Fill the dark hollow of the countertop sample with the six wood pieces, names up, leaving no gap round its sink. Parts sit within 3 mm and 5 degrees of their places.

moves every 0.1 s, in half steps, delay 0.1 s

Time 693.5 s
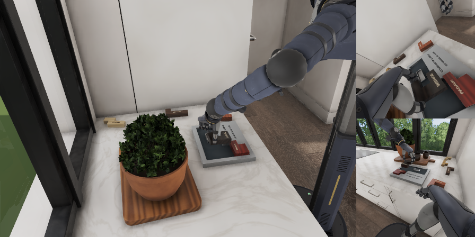C532 R603660549516581443403500474096t515488623i521606624m504606625r487607622l472604602e698619586 L524667474499600501513501401054t515489624i524420625m507420625r490458556l478458551e564566405

L504522478
L500516496
L499510502
hold
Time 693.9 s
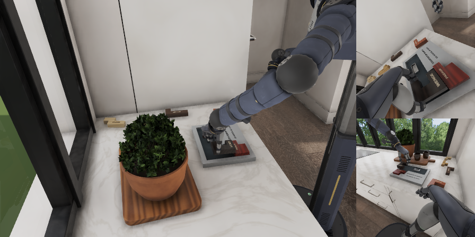C532 R603660549516581443403501474096t515488623i521606624m504606625r487607622l472604602e698619586 L525672470500600501512501401054t515489624i524420625m507420625r490457556l478458551e565569405

hold
hold
L499502502498500495500
L496504504497502492500
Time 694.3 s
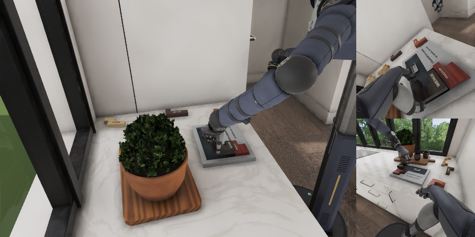C532 R603660549516581443403500474096t515488623i521606624m504606625r487607622l472604602e698619586 L525672470500600501512501401054t515489624i524420625m507420625r490457556l478458551e565569405

L496512504498502495500
L498518504
L504516502
L504512502
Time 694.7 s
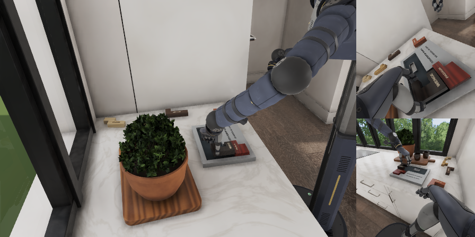C532 R603660549516581443403501474096t515488623i521606624m504606625r487607622l472604602e698619586 L525675471504600499511499401054t515489624i524420625m507420625r490457556l478458551e563571408

L504512502
L502514501
L500514500
L501512498
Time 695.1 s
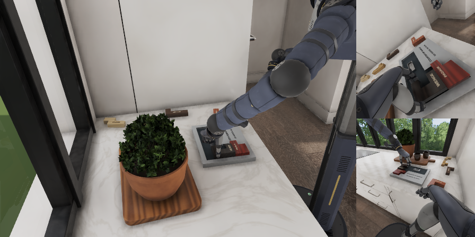C532 R603660549516581443403500474096t515488623i521606624m504606625r487607622l472604602e698619586 L525678471504600500511499401054t515489624i524420625m507420625r490457556l478458551e563573409

L504508497
L501504498
L501502498
hold
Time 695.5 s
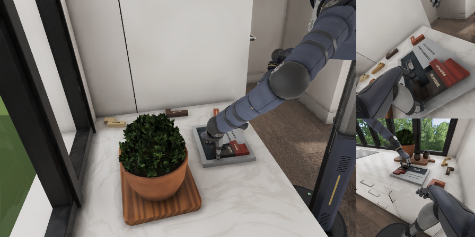C532 R603660549516581443403500474096t515488623i521606624m504606625r487607622l472604602e698619586 L526679470504600500511499401054t515489624i524420625m507420625r490457556l478458551e563574409

hold
Lt500491500i499505500m500504500
L501500498t500499500i500500501m500501500
L501498498t500501500i500498500m500499500
Lt500503500i500497500m500497500
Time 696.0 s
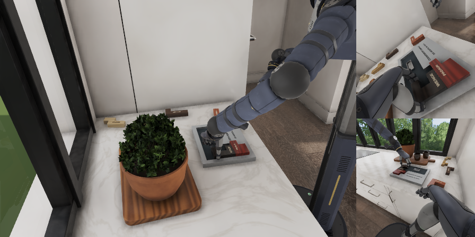C532 R603660549516581443403500474096t515488623i521606624m504606625r487607622l472604602e698619586 L526679470504600500511499401057t515491624i524419626m507419626r490457556l478458551e563574409

Lt500503500i500496500m500496500
Lt500507500i500492500m500492500r500501502l500501502
Li500492500m500492500r500504503l500502504
Lr500502506l500501503
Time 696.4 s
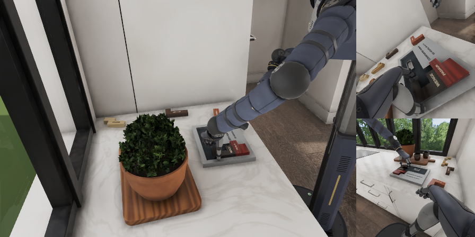C532 R603660549516581443403500474096t515488623i521606624m504606625r487607622l472604602e698619586 L526679470504600499511499401068t515496624i524412626m507413626r490458557l478459552e563574409

L499498502t500495500i500504500m500505500r500501509l501502507
L499488502t500495500i500510500m500505500r500500507l501501505
L500474500t500495500m500505500
L501450498t500496500i500504500m500505500e501462485
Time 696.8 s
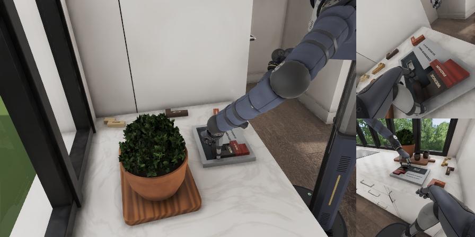C532 R603660549516581443403501474096t515488623i521606624m504606625r487607622l472604602e698619586 L526676470504600499511499401062t515493624i524418626m507415626r490460566l479461559e564572408

L502428501t500496500i500501500e504446478
L500402500t500496500
L502388501i500502500
L500380500t500492500i499505500m500504499r500499498l500500499
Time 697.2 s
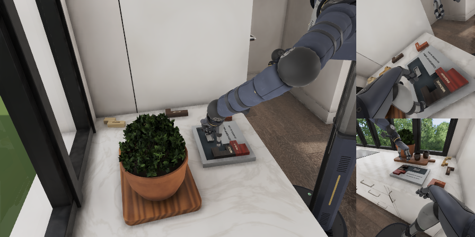C532 R603660549516581443403501474096t515488623i521606624m504606625r487607622l472604602e698619586 L526660470503600500511499401056t515489624i524418626m507419626r490460566l479461559e565563403

L500380500t500499500i499500500m499500500r499500500l500500501
L500380500i500498500m500499500r500500501
L500382500m500498500r500500501l500500501e532470476
L500382500e528474480
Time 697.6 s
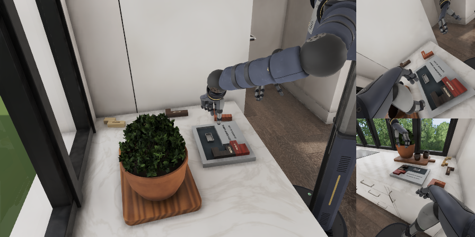C532 R603660549516581443403500474096t515488623i521606624m504606625r487607622l472604602e698619586 L526634470503600499511499401053t515487624i523419626m506419625r490460566l479461560e573554396

L499380502e526480484
L502380501e523486489
L500382500e512488495
L500392500e504488500
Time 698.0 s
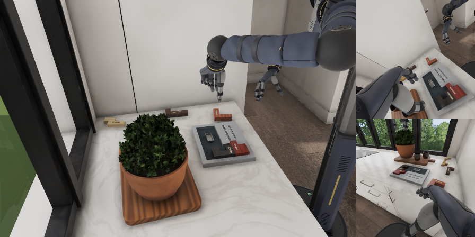C532 R603660549516581443403500474096t515488623i521606624m504606625r487607622l472604602e698619586 L526605470503600499511499401054t515488624i524419626m506419625r490460566l478461560e580549392

L500406500e500488500
L499432502
L499458502
L500480500
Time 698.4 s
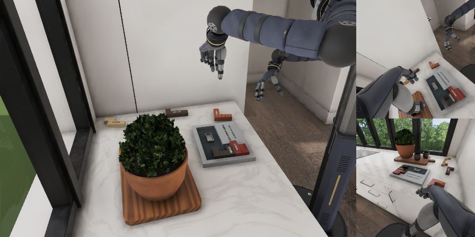C532 R603660549516581443403500474096t515488623i521606624m504606625r487607622l472604602e698619586 L526590470504600499511499401054t515488624i524419626m506419625r490460566l478461560e580547392

hold
hold
hold
B500500497
B500500487
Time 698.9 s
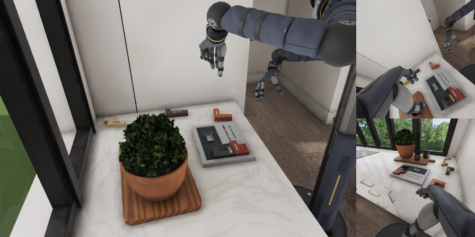C532 R603660549516581443403500474096t515488623i521606624m504606625r487607622l472604602e698619586 L526588470504600499511499401054t515488624i524419626m506419625r490460566l478461560e580547392

B500500471
R501498503 L500498504 B500500456
L499498506 B500500445
B500500436
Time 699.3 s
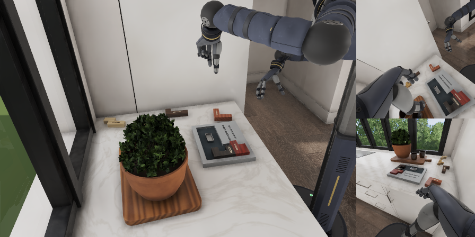C532 R607660554510581442401500483096t515488623i521606624m504606625r487607622l472604602e706619581 L522588483504600499502499400054t515488624i524419626m506419625r490460566l478461560e566547402

B500500430
B500500427
L502500501 B500500428
B500500431
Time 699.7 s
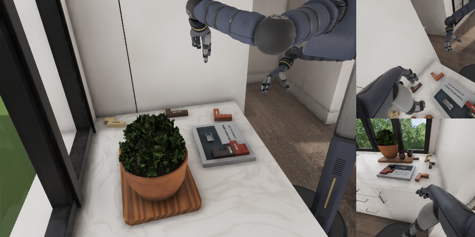C532 R617660563498581441400500505096t515488623i521606624m504606625r487607622l472604602e720619568 L519588512504600498481499402054t515488624i524419626m506419625r490460566l478461560e544547423

B500500438
B500500448
B500500460
L499498497 B500500474
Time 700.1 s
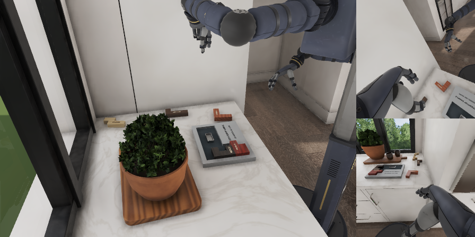C532 R627660569487581442402500522096t515488623i521606624m504606625r487607622l472604602e728619556 L521588536503600497464499407054t515488624i524419626m506419625r490460566l478461560e531547442

R499500497 L498498495 B500500489
R499502497 L498502495
hold
hold
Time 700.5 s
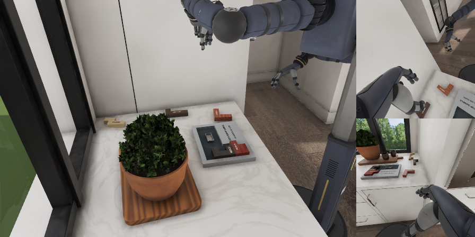C532 R628660569485581443403500525096t515488623i521606624m504606625r487607622l472604602e729619555 L522588539503600498460499408054t515488624i524419626m506419625r490460566l478461560e530547444

hold
hold
R500502500
R500506500e500506500 L500506500e500506500
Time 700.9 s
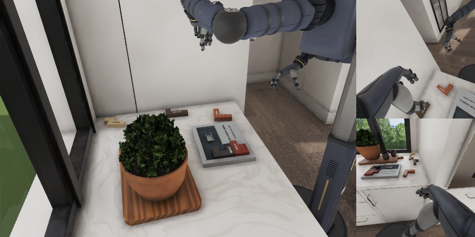C532 R628660569486581443403500525096t515488623i521606624m504606625r487607622l472604602e729619555 L522588539503600498461499408054t515488624i524419626m506419625r490460566l478461560e530547444

R500514500e500516500 L500516500e500516500
R500524500e500526500 L500524500e500526500
R500532500e500532500 L500530500e500532500
R500538500e500538500 L500538500e500538500
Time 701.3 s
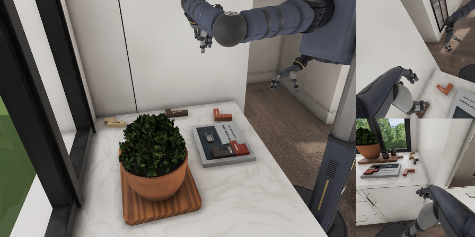C532 R628665569486581443403500525096t515488623i521606624m504606625r487607622l472604602e729624555 L522592539503600498461499408054t515488624i524419626m506419625r490460566l478461560e530552444

R500546500e500542500 L500546500e500542500
R500552500e500542500 L500552500e500544500
R500546500e500540500 L500546500e500542500
R500540500e500540500 L500540500e500540500
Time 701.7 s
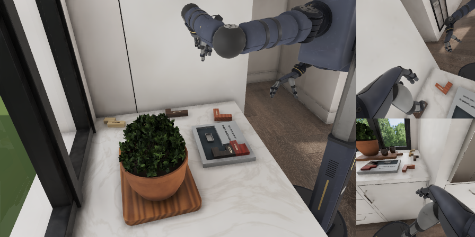C532 R628675569486581443403501525096t515488623i521606624m504606625r487607622l472604602e729632555 L522603539503600497461499408054t515488624i524419626m506419625r490460566l478461560e530561444

R500538500e500540500 L500538500e500540500
R502540501e500540500 L500540500e500540500
R502542501e500540500 L500542500e500540500
R500540500e500540500 L500540500e500540500
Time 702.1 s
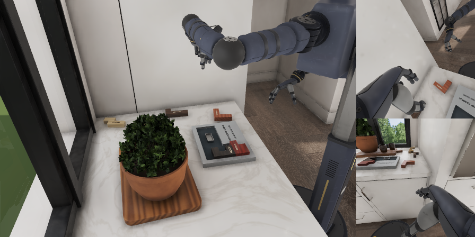C532 R628684569486581443403500525096t515488623i521606624m504606625r487607622l472604602e729641555 L522612539503600498461499408054t515488624i524419626m506419625r490460566l478461560e530570444

R500538500e500540500 L500538500e500540500
R500540500e500540500 L502540501e500540500
R500540500e500540500 L502540501e500540500
R500538500e500540500 L500538500e500540500
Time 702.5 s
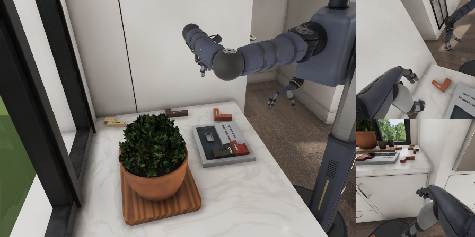C532 R628691569486581443403500525096t515488623i521606624m504606625r487607622l472604602e729648555 L522619539503600498461499408054t515488624i524419626m506419625r490460566l478461560e530576444

R500538500e500540500 L500538500e500540500
R500540500e500540500 L500540500e500540500
R500540500e500540500 L500540500e500540500
R500540500e500540500 L500538500e500540500
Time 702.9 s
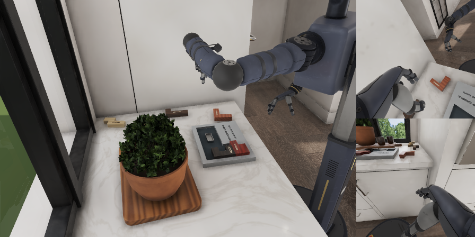C532 R628701569486581443403501525096t515488623i521606624m504606625r487607622l472604602e729659555 L522629539503600498461499408054t515488624i524419626m506419625r490460566l478461560e530587444

R500540500e500540500 L500540500e500540500
R500540500e500540500 L500540500e500540500
R500540500e500540500 L500540500e500540500
R500538500e500540500 L500538500e500540500
